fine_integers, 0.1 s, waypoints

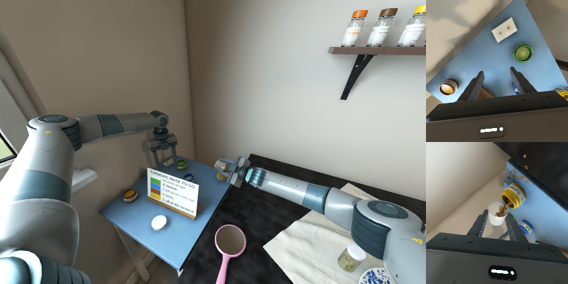R 729 329 87, 38 86 -35, -77 9 -63, 50. L 602 580 81, 0 0 -100, 87 -50 0, 76. Base. Camera 135 47 616, 76 41 -51, 48 -88 0
72872,32942,8653,-15669,11342,2839,5049,60239,57982,8136,-27192,-15707,6,7591,0,0,0

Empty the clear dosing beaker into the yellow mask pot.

73268,32376,8735,-14103,13023,4512,4907,60237,57918,8224,-27192,-15707,6,7591,34,-1,0
